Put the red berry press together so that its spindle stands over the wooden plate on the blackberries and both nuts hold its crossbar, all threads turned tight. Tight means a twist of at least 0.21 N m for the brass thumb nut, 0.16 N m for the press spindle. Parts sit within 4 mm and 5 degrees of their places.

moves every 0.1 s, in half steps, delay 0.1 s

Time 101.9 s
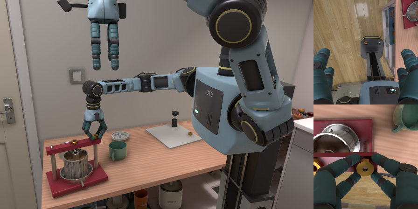C519 R433621484500600500585500553018t519483631i519517631m481517631r481483631e490569535 L468519382501600500476500597112t519566631i519434631m481434631r481566631e536494363

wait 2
R504498499499504502500t500505500i500496500m500495500r500504500
R504498499499510502500
R502498499500522500500t500505500r500505500
R502500499500540500500t500501500i500496500m500496500r500504500
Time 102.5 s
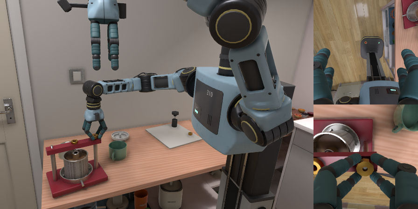C519 R433621484500600500585500552013t519486631i519515631m481514631r481486631e490569536 L468519382501600500476500597112t519566631i519434631m481434631r481566631e536494363

R502500499500572500500t500501500i500499500m500499500r500501500
R504500499500602500500t500504498i500495498m500495498r500505498
R504498499500624500500t500506498i500494498m500493497r500506497
R502498501500632500500t500507497i500492497m500491496r500508497
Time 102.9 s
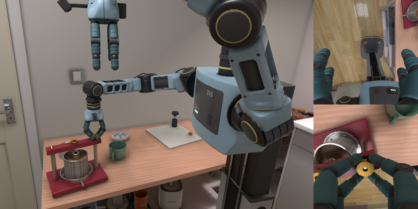C519 R433621484500600500598500520008t519488631i519512630m481511631r481489631e490570535 L468519382501600500476500597112t519566631i519434631m481434631r481566631e536494363

R502498501500634500500t500507498m500492497r500507497
R504498501500634500500t500507497i500493497m500492497r500508497
R504498501500634500500t500507497i500491496m500491496r500509496e499504498
R504498501500636500500
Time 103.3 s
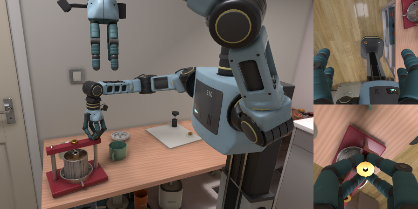C519 R432621484500600500584500446003t519490630i519509630m481508630r481491630e490571535 L468519382501600500476500597112t519566631i519434631m481434631r481566631e537494363

R504496501500636500500m500491496
R504496501500636500500
R506498500500634500500
R506498500500634500500
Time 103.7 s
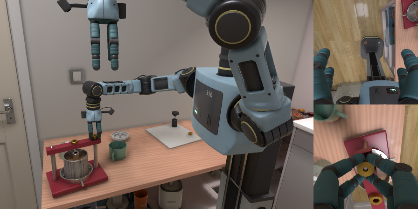C519 R432621484500600500522500402002t519491630i519509629m481508630r481492629e490572535 L468519382501600500476500597112t519566631i519434631m481434631r481566631e537494363

R506498500500634500500
R506496500500636500500
R506496500500636500500e499506496
R506498500500628500500
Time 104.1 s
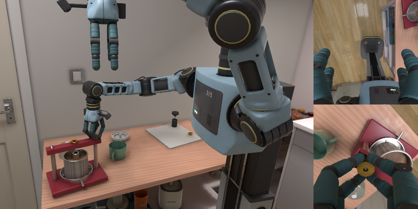C519 R432621484500600500447500415002t519491630i519509629m481508630r481492629e491574534 L468519382501600500476500597112t519566631i519434631m481434631r481566631e537494363

R504498499500590500500
R504496499500550500500
hold
hold
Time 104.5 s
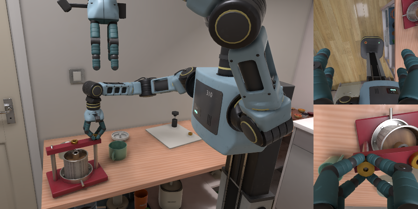C519 R432621485500600500409500458002t519491630i519509629m481508630r481493629e491575534 L468519382501600500476500597112t519566631i519434631m481434631r481566631e537494363

Rt499505498m500490495r500507497
hold
Rt499510496i500484492m500482491r500515493
R504498499500500500500t500517491i500475485m500474483r500524485
R504496499500508500500m500473483
R504496499500520500500t499517491i500474484r500524485
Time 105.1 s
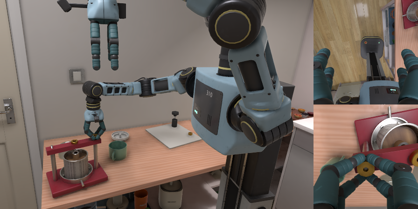C519 R432621485500600500408500461000t519493629i519508629m481506629r481494629e491575534 L468519382501600500476500597112t519566631i519434631m481434631r481566631e537494363

R504496499500536500500i500475485r500524485
R506496500500556500500t499511494
R506496500499582502500r500525485
R506496500499608502500
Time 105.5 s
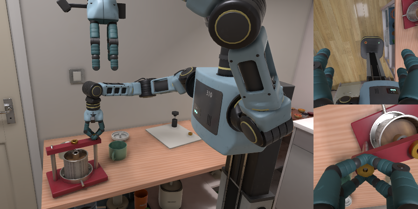C519 R432621484500600500401500483000t520500626i519505628m481505629r481494629e491576533 L468519382501600500476500597112t519566631i519434631m481434631r481566631e537494363

R506496500499628502500
R506496500500636500500m500475484e500508494
R504494499500640500500t498510495i500477486m500478486r500523485
R504494499500642500500i500477485
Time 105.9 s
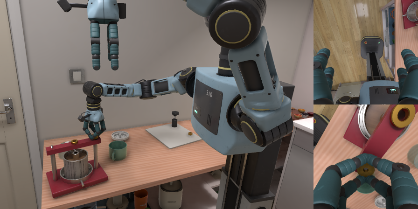C519 R432621484500600500415500552000t520499626i519505628m481502627r481497628e491578533 L468519382501600500476500597112t519566631i519434631m481434631r481566631e537494363

R504496499500632500500t498511494
R504496499499612502500i500477485m500477485
R504496499500586500500t498513493
R504496499500560500500
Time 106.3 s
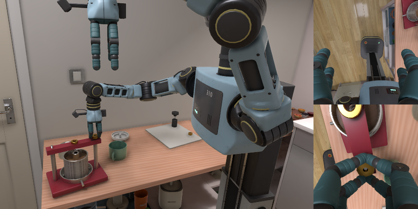C519 R432621485500600500471500596000t520497628i519504628m481504629r481498628e492580532 L468519382501600500476500597112t519566631i519434631m481434631r481566631e537494363

R504496499500538500500
Rm500474483
Rm500473482
hold
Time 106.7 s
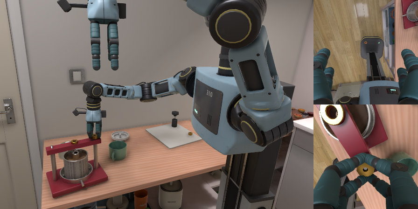C519 R432621484500600500491500600000t520496628i519503628m481506630r481499628e492581532 L468519382501600500476500597112t519566631i519434631m481434631r481566631e537494363

Ri500478485
hold
Rt499515492i500478486
Rt499508495i500486491m500481488r500512492
Rt499494501i500503499m500499497r500495500
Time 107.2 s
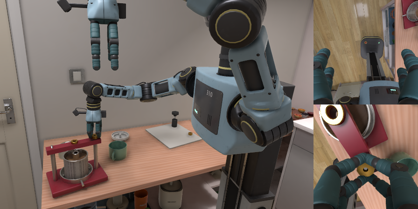C519 R432621484499600500491500600000t521497628i519503628m481506631r481499627e492581532 L468519382501600500476500597112t519566631i519434631m481434631r481566631e537494363

Rt498484502i500515502m500512500r500482503
Rt498483503i500518503m500513501r500480504
Rt499484503i500521504m500515502r500478504
Rt499494501i500519503r500480503
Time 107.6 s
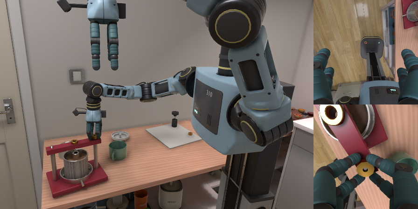C519 R433621485500600500491500600015t519482630i519513629m481516630r481487629e492581532 L468519382501600500476500597112t519566631i519434631m481434631r481566631e537494363

R502496499t500499500i500507501m500503500r500492501
Rt500502500i500499500r500501500
Ri500496500m500499500r500505500
R502496499
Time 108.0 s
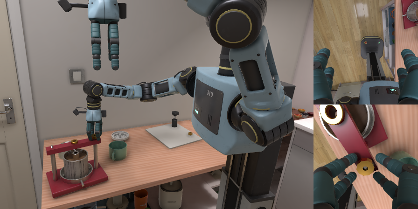C519 R433621485500600500492500600028t519479631i519523631m481521631r481476631e492581531 L468519382501600500476500597112t519566631i519434631m481434631r481566631e536494363

R504486499
R506474502
R514456516500494500500
R527448537500488500500e514462539
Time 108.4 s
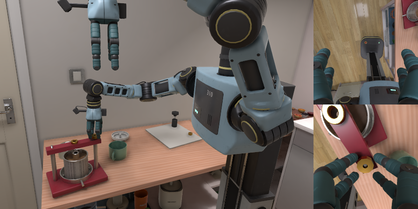C519 R433618485500600500492500600025t519480631i519520631m481520631r481480631e492580532 L468519382501600500476500597112t519566631i519434631m481434631r481566631e536494363

R550468572500482500500e545448575
R573498602500478500500e578438599
R588526623500476500500e605426607
R594536632501476498500
